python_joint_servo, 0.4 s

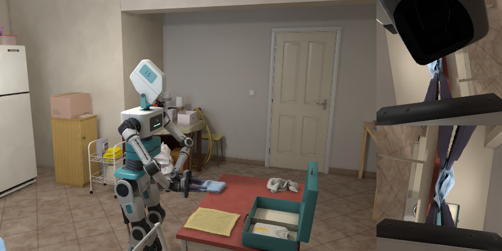R joints 46 18 -118 79 -52 -83 40, 526 -55 10, 99 17 0, 0 0 100, 9. L joints 44 18 -121 84 -53 -88 38, 489 53 10, 98 -18 0, 0 0 -100, 6. Torso joints 387. Base. Camera 1135 -2086 895, -33 92 -21, 94 34 0
right.servo_j([0.798, 0.309, -2.062, 1.378, -0.909, -1.446, 0.705])
right.gripper.move(0.009)
left.servo_j([0.771, 0.322, -2.104, 1.460, -0.931, -1.533, 0.670])
left.gripper.move(0.006)
torso.move(0.387)
base.move(0.000, 0.000, 0.000)

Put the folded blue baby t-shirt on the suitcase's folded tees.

right.servo_j([0.798, 0.309, -2.062, 1.377, -0.910, -1.447, 0.706])
right.gripper.move(0.005)
left.servo_j([0.776, 0.330, -2.105, 1.475, -0.938, -1.536, 0.666])
left.gripper.move(0.051)
